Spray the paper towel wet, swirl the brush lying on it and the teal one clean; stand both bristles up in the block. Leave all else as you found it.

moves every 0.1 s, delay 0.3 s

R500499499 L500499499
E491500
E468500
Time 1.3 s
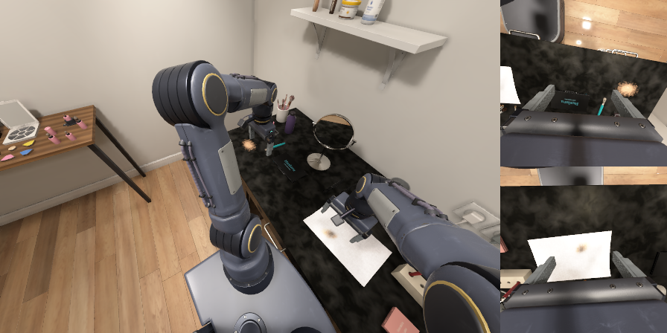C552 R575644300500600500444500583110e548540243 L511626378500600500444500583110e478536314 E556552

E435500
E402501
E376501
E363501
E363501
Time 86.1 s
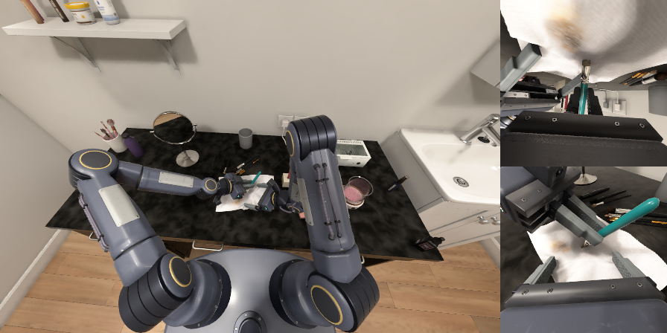C552 R503675345429557541550500587109e534565320 L503665355573553543450500586013e399588315 E500552

L505495509
L518493496
L528493484
L527499473
L517504470
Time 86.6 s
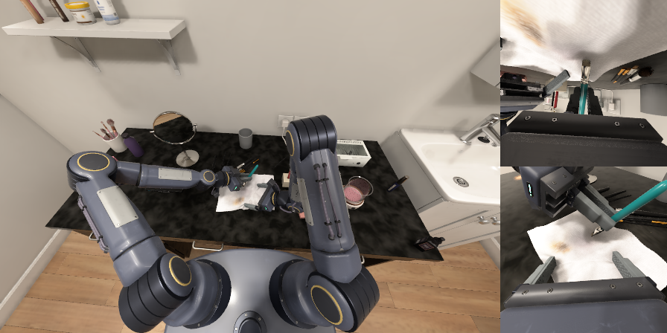C552 R503675345429557541550500587109e534565320 L501665364573553543450500586013e398589315 E500552

L504506479
L496504494
L490502505
L487500512
L487500516
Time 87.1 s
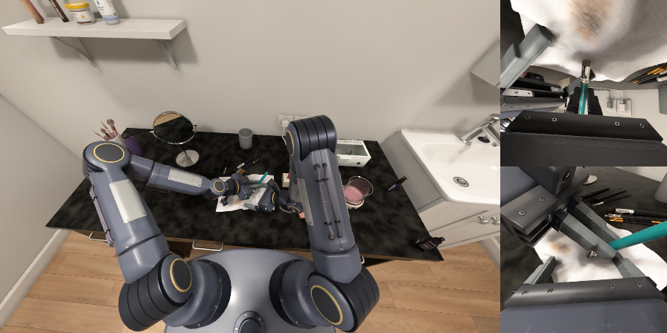C552 R502675345429557541550500587109e534565320 L511665353573553543449500586013e406586320 E500552

L489500518
L492500518
L494499518
L499497515
L503495508
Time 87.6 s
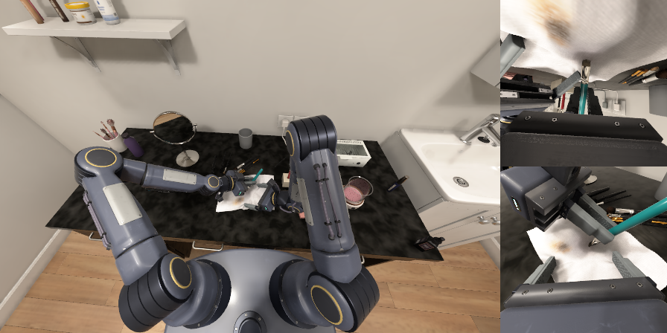C552 R503675345429557541550500587109e534565320 L505666359573553543450500586013e401588317 E500552

L506492492
L506490477
L506492469
L505496470
L504498480e500498499
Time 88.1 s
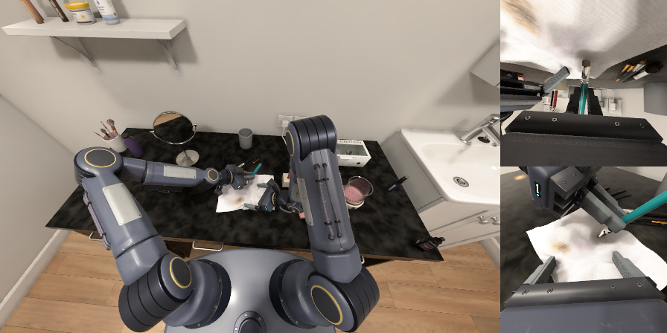C552 R503675345429557541550500587109e534564320 L504664364573553543450500586013e401587317 E500552

hold
hold
hold
hold
R502499498 L500497499
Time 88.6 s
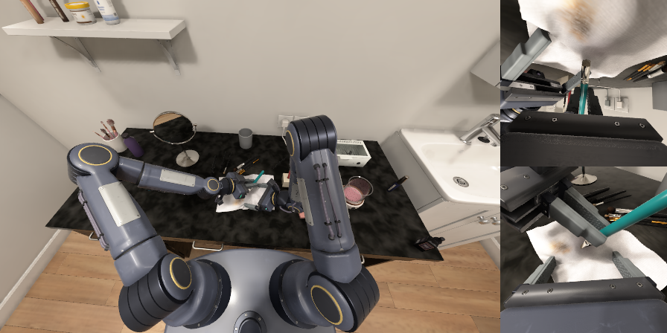C552 R503675345429557541550500587109e534564320 L506662353573553543449500586013e402583316 E500552

R504494497 L500493499
R510484493 L501484499
R518476488 L502475499500500500500
R530475481e523477485 L503466499498498499500
R541477474e531479485 L504459499497496497500
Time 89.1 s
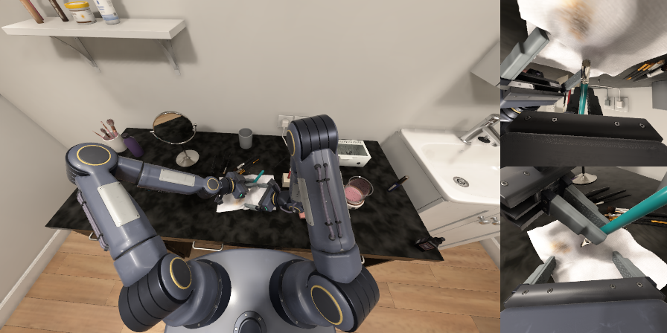C552 R503675345429557541550500587109e535563319 L506661353573553543450500586013e402582315 E500552

R549480469e538483487 L506455499495494495500
R553483467e542487487 L508456499493491494500
R556485467e543490486 L511456500490488491500
R556488469e540493485 L514459500488486489500
R558489470e538495485 L516459500485482486500
